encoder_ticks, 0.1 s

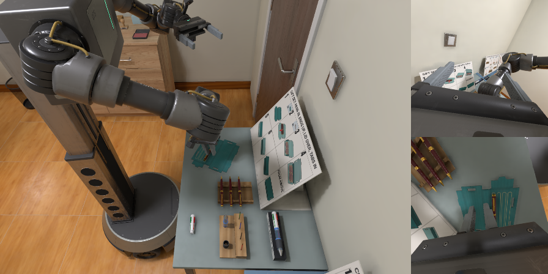R joints 65 10 -114 92 -67 -39 109, 430 -115 70, 21 -10 -97, -88 41 -24, 19. L joints 32 38 -40 143 -29 -33 -108, 440 42 493, 54 -84 -7, -84 -54 6, 110. Torso joints 938. Camera 374 -772 923, 4 66 -75, 99 -10 -3
2788,2162,750,3100,1281,1607,3289,19,2415,2482,1595,3674,1717,1667,820,110,938

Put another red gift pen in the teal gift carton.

2819,2280,734,3135,1376,1680,3095,22,2413,2485,1596,3675,1718,1669,821,110,938
